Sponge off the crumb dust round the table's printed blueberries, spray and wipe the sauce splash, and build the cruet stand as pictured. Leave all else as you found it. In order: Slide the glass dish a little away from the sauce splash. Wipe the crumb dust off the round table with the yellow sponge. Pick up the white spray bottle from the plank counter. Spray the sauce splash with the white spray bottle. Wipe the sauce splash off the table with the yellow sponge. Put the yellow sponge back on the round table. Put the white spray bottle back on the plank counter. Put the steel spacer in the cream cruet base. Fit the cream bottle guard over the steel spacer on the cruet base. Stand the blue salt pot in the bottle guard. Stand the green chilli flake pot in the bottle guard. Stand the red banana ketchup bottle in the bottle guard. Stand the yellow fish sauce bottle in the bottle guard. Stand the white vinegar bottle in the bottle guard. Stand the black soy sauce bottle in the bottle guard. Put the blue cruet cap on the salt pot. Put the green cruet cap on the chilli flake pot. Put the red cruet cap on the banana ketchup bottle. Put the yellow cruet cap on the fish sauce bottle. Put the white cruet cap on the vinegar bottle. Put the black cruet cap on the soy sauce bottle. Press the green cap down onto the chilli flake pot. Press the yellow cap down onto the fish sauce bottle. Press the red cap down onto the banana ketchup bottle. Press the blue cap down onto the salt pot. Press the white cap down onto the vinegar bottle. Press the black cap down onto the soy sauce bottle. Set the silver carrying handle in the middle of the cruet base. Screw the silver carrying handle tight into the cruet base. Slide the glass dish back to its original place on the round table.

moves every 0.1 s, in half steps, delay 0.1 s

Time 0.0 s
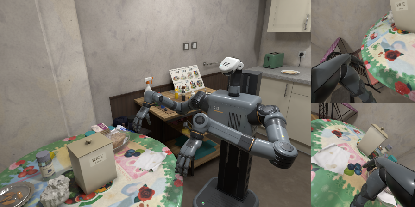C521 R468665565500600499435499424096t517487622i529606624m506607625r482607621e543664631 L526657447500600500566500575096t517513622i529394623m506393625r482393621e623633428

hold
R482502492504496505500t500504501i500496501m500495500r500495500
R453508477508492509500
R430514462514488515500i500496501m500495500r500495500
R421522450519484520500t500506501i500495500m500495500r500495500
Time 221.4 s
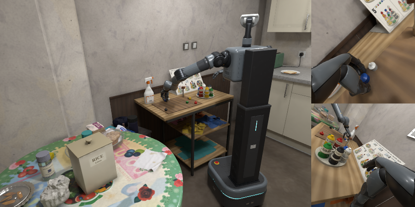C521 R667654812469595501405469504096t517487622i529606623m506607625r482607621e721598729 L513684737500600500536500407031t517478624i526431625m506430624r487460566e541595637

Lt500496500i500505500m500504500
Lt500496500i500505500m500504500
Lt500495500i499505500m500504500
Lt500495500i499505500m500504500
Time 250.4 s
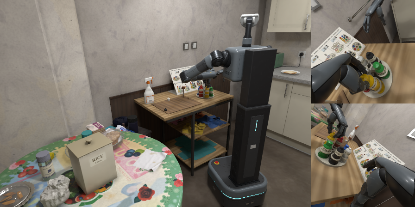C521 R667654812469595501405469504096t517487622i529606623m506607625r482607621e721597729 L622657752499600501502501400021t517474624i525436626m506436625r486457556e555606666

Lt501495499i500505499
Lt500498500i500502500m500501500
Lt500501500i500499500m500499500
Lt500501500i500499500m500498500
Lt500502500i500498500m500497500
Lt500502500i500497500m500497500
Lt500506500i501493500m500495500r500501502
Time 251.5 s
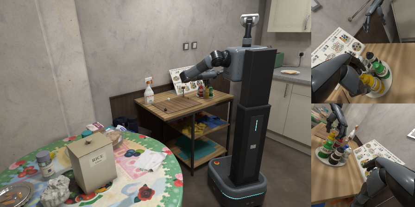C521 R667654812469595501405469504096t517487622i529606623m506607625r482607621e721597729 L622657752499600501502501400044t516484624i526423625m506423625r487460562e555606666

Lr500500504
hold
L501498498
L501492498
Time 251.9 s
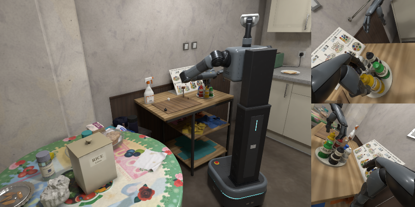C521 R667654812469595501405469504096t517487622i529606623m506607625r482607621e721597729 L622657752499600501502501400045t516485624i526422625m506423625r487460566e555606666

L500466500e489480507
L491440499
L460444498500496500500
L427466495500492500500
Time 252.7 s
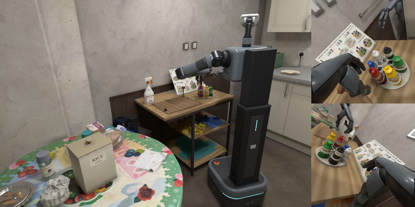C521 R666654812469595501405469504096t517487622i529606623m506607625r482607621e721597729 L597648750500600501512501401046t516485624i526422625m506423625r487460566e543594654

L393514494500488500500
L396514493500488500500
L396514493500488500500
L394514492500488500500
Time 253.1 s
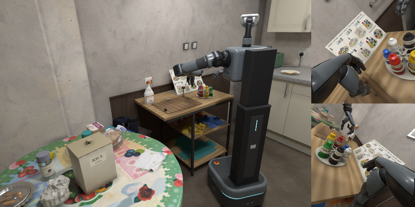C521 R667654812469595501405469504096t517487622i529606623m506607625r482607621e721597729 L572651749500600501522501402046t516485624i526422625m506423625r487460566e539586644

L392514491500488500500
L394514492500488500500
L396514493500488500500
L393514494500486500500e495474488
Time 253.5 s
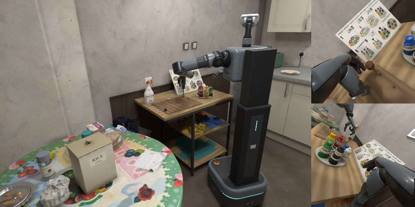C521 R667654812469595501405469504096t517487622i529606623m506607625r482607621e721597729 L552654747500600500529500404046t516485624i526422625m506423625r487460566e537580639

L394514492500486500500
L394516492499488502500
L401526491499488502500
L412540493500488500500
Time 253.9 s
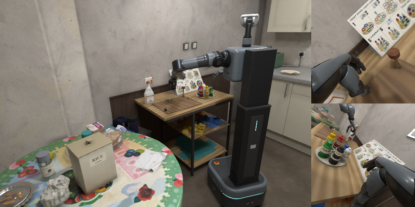C521 R667654812469595501405469504096t517487622i529606623m506607625r482607621e721597729 L529658745500600500538500407046t516485624i526422625m506423625r487460566e537577638

L440566496
L470582499
L491576499
L500556500
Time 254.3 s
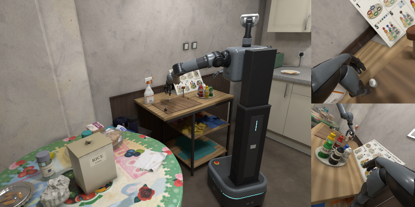C521 R666654812470595501405470504096t517487622i529606623m506607625r482607621e721597729 L520673745501600500541499409046t516485624i526422625m506423625r487460566e539587641

L503530499
hold
hold
hold
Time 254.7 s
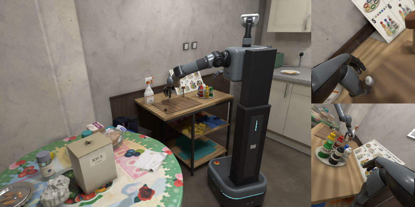C521 R667654812469595501405469504096t517487622i529606623m506607625r482607621e721597729 L521677745500600500541500409046t516485624i526422625m506423625r487460566e540590641

L501514498t500497500i500503500m500503500
L501528498t500494500i500505500m500505500
L501532498m500505500
L501526498t500495500i500505500m500505500
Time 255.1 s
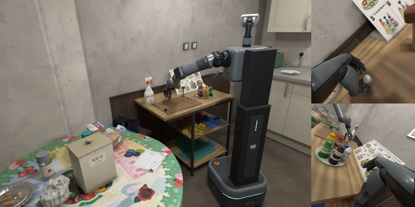C521 R667654812469595501405469504096t517487622i529606623m506607625r482607621e721597729 L521683744500600500541500409036t516480624i526427625m506428625r487460566e541593642

L503514499t500495500i500505500m500505500
L503504499i500505500m500505500
Lt500495500i500505500m500505500
Lt500495500i500505500m500505500
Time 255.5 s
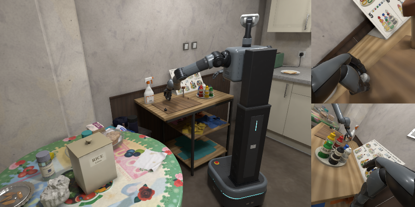C521 R667654812469595501405469504096t517487622i529606623m506607625r482607621e721597729 L521684744500600500541500409025t516475624i525433625m506434625r487460566e541595642

Lt500495500i500505500m500505500
Lt500495500i500505500m500505500
Lt501497499i500501499m500501499
Lt501493498i500502499m500502499r500500499
Lt501488497i500504499m500504498r500500497
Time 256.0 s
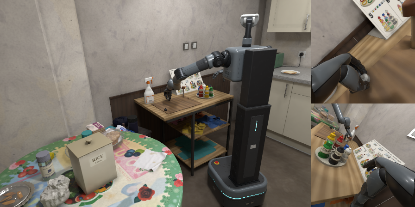C521 R667654812469595501405469504096t517487622i529606623m506607625r482607621e721597729 L521684744500600500541500409021t517473624i525435624m506436625r487460566e541595642

Li500505499
L500494500i499506499m500506498r500500497
L500468500r500500497
L500438500
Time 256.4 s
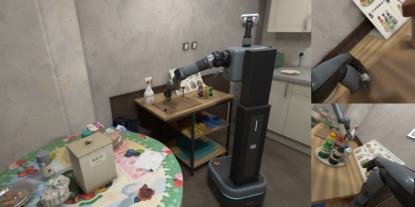C521 R667654812470595501405469504096t517487622i529606623m506607625r482607621e721597729 L521681744500600500541500409019t516471624i525435625m506436625r487460562e541593642

L500414500r500500497e480436486
L503400499e481426485
L508394502r500499497e485426487
L518400506
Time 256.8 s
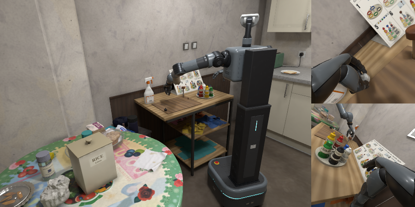C521 R667654812469595501405469504096t517487622i529606623m506607625r482607621e721597729 L522661745500600500541500409019t516472624i525435625m506436625r487460559e537578638

L544424516500504500500
L574452529500508500500r500499499
L591478534500510500500
L598494538500512500500
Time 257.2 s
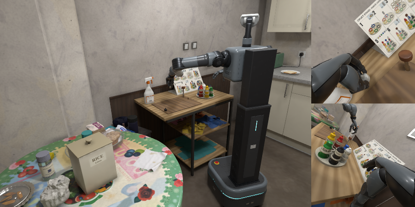C521 R667654812469595501405469504096t517487622i529606623m506607625r482607621e721597729 L535649750500600501537501407019t516472624i525435625m506436625r487458557e536575640

L600504539500512500500r500499499
L597502540500510500500
L598502538500510500500e512536546
L599504536500512500500e517536551
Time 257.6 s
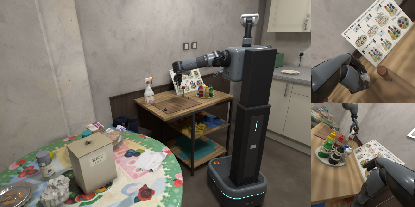C521 R667654812470595501405469504096t517487622i529606623m506607625r482607621e721597729 L556650758500600500529500404019t516472624i525435625m506436625r486457556e539584648

L598502538500512500500e519534550
L598502538500510500500
L598504538500510500500
L598502538500510500500
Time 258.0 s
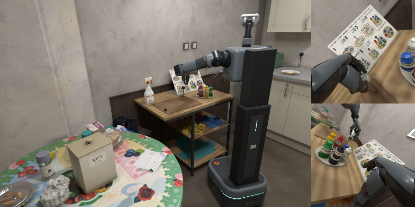C521 R667654812470595501405469505096t517487622i529606623m506607625r482607621e721597729 L575650765499600500522501402019t516472624i525435625m506436625r486457556e544592660

L598502538500510500500
L601502537501510498500
L599502536500510500500e544520560
L596502537502510501500e546514561
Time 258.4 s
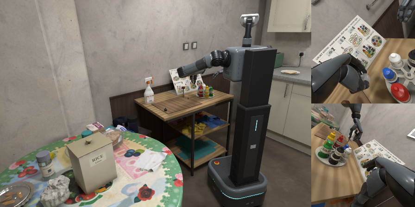C521 R667654812470595501405470505096t517487622i529606623m506607625r482607621e721597729 L597651773500600500514500401019t516472624i525435625m506436625r486457556e553598673

L595502536502512501500
L591502534500510500500
L570504527500508500500
L549510519
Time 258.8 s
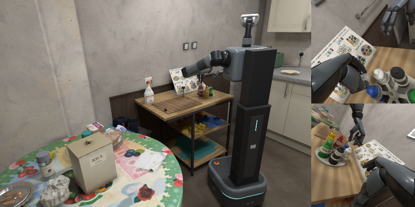C521 R667654812470595501405469505096t517487622i529606623m506607625r482607621e721597729 L616651781499600500507500400019t516472624i525435625m506436625r486457556e564601685

L523510509501502498500
L506508501
hold
hold
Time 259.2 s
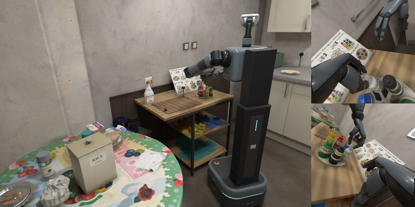C521 R667654812470595501405469504096t517487622i529606623m506607625r482607621e721597729 L621653783499600501505501400019t516472624i525435625m506436625r486457556e566602686

hold
hold
L501508498504500498500
L499516497506500497500
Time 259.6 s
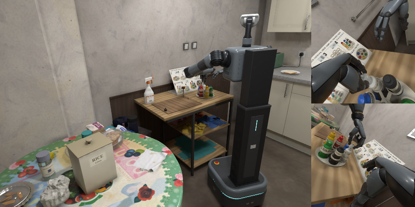C521 R667654812469595501405469504096t517487622i529606623m506607625r482607621e721597729 L621654783500600502505502400019t516472624i525435625m506436625r486457556e566602685

L499520497
L500518500
L502512501501500498500
hold
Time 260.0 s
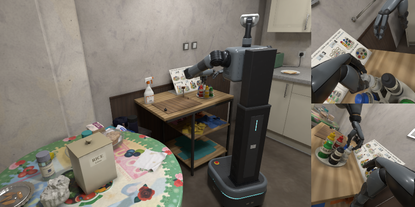C521 R667654812469595501405469504096t517487622i529606623m506607625r482607621e721597729 L621657783501600504505504400019t516472624i525435625m506436625r486457556e566604684

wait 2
Lt501495499i500503499m500503499
Lt500501500i500501500m500501500
L500500500i500499500m500499500
Lt500501500i500498500m500498500
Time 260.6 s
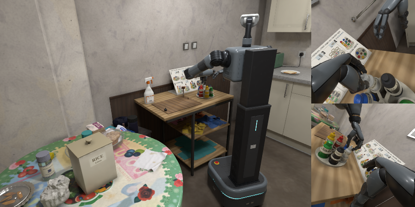C521 R667654812469595501405469504096t517487622i529606623m506607625r482607621e721597729 L621657783501600504505504400022t516473624i525434625m506436625r486457556e566604684

Lt500502500i500497500m500497500
Lt500503500i500497500m500497500
Lt500508500i501492500m500491500r500501504
Lt500510500i501490500m500489500r500502506
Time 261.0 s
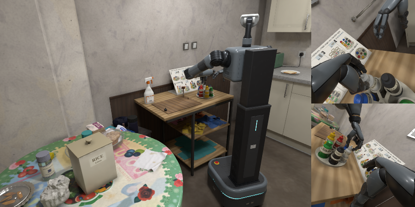C521 R667654812469595501405469504096t517487622i529606623m506607625r482607621e721597729 L621657783501600504505504400029t516477624i526430625m506431625r487458557e566604684

Lt500508500r500502508
hold
Li500499500r500500504
hold
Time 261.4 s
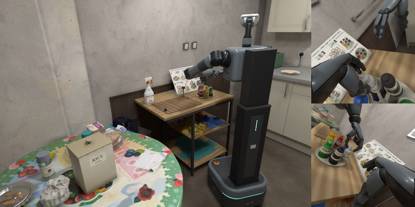C521 R667654812469595501405469504096t517487622i529606623m506607625r482607621e721597729 L621657783501600504505504400045t516484624i526422625m506422625r487460565e566604684

Lt501500500
Lr500500501
hold
L500498500
L498480499
L499448497e485474505
L485440482500498500500
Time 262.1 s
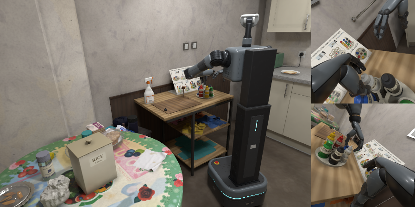C521 R667654812470595501405469505096t517487622i529606623m506607625r482607621e721597729 L621652783502600504505504400046t517484624i526422625m506422625r487460567e565602684

L456458456499492502500
L433486436497488501500
L424504428498486499500
L421518424498484499500
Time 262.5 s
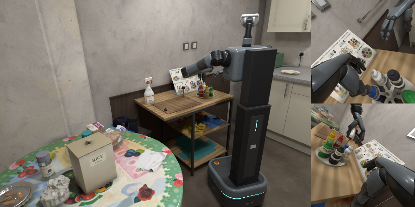C521 R667654812469595501405469504096t517487622i529606623m506607625r482607621e721597729 L611647773501600504512503401046t517484624i526422625m506422625r487460567e554600673

L422522423500484500500e450486418
L426522425499486502500
L424522424497486501500
L423520425497486501500
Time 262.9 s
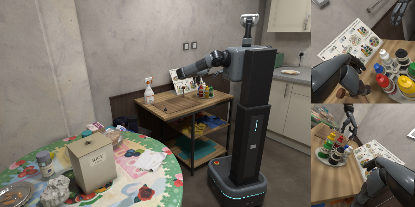C521 R667654812469595501405469504096t517487622i529606623m506607625r482607621e721597729 L594651757501600503523503403046t517484624i526422625m506422625r487460567e544596655

L423520425497486501500
L423520425498484499500
L423520425500484500500e479442425
L425520426499486502500
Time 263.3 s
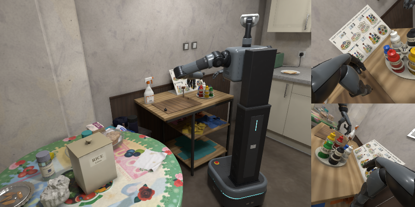C521 R667654812469595501405469504096t517487622i529606623m506607625r482607621e721597729 L577656740501600503534502406046t517484624i526422625m506422625r487460567e538586637

L425520426497486501500
L423522425498484499500
L424522424498484499500
L423520425497486501500
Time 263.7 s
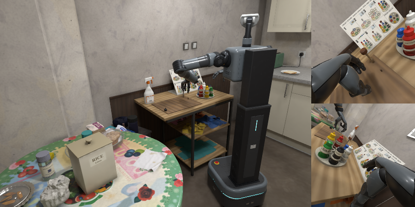C521 R667654812469595501405469504096t517487622i529606623m506607625r482607621e721597729 L560660724501600502544502410046t517484624i526422625m506422625r487460567e537571625

L423520425499486502500
L423520425500484500500
L423520425498484499500
L423522425498486499500
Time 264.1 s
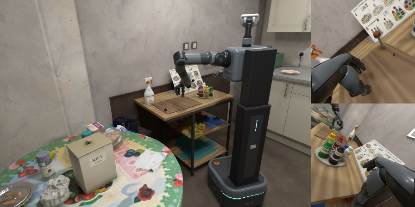C521 R667654812469595501405469504096t517487622i529606623m506607625r482607621e721597729 L544664708500600502554501416046t517484624i526422625m506422625r487460567e539555621

L423522425498486499500
L421520424500484500500
L421520424500484500500
L423520425498484499500
